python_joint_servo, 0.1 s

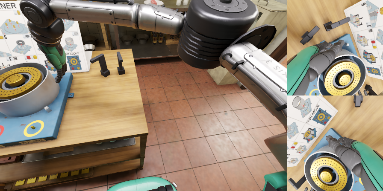R joints 106 -5 -93 65 91 -57 157, 546 269 171, 12 91 -40, 28 -41 -86, 27, tips 68 88 87, 31 126 112, 5 134 119, -20 118 118, -45 107 98. L joints 25 75 5 84 99 -86 97, 514 458 171, 37 -85 -38, -18 -47 86, 26, tips 68 -88 86, 31 -126 112, 5 -133 119, -21 -122 116, -45 -107 98. Torso joints 220. Base. Head -10 42. Camera 147 -14 424, 62 -13 -78, -17 -99 3
right.servo_j([1.847, -0.093, -1.616, 1.138, 1.594, -1.000, 2.746])
right.gripper.move(0.027)
right.move_thumb(0.068, 0.088, 0.087)
right.move_index(0.031, 0.126, 0.112)
right.move_middle(0.005, 0.134, 0.119)
right.move_ring(-0.020, 0.118, 0.118)
right.move_little(-0.045, 0.107, 0.098)
left.servo_j([0.429, 1.307, 0.086, 1.475, 1.722, -1.505, 1.692])
left.gripper.move(0.026)
left.move_thumb(0.068, -0.088, 0.086)
left.move_index(0.031, -0.126, 0.112)
left.move_middle(0.005, -0.133, 0.119)
left.move_ring(-0.021, -0.122, 0.116)
left.move_little(-0.045, -0.107, 0.098)
torso.move(0.220)
base.move(0.000, 0.000, 0.000)
head.move(-0.171, 0.741)

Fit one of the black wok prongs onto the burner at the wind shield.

right.servo_j([1.860, -0.073, -1.602, 1.162, 1.599, -1.015, 2.751])
right.move_ring(-0.020, 0.126, 0.114)
left.servo_j([0.450, 1.318, 0.085, 1.457, 1.733, -1.527, 1.685])
left.gripper.move(0.027)
left.move_middle(0.005, -0.134, 0.119)
left.move_ring(-0.020, -0.126, 0.114)
